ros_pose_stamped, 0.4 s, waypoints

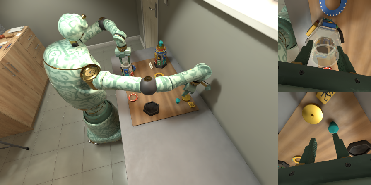R 533 -542 112, -10 25 -96, -83 -55 -6, 38. L 383 -74 168, 0 1 -100, 75 -66 0, 52. Base. Camera 45 -826 787, 30 55 -78, 80 -59 -11
right_pose: {position: {x: 0.5330, y: -0.5423, z: 0.1118}, orientation: {x: -0.873, y: 0.467, z: 0.105, w: 0.089}}
right_gripper: {position: 0.0377}
left_pose: {position: {x: 0.3826, y: -0.0736, z: 0.1676}, orientation: {x: -0.911, y: -0.412, z: -0.002, w: 0.003}}
left_gripper: {position: 0.0518}
base: {forward: 0.0000, left: 0.0000, turn_left: 0.000}

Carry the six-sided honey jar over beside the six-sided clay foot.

right_pose: {position: {x: 0.5530, y: -0.6048, z: 0.0748}, orientation: {x: -0.645, y: 0.764, z: 0.026, w: 0.006}}
left_pose: {position: {x: 0.3823, y: -0.0746, z: 0.1621}, orientation: {x: -0.912, y: -0.410, z: -0.003, w: 0.005}}
left_gripper: {position: 0.0415}
base: {forward: 0.0000, left: -0.0001, turn_left: 0.000}
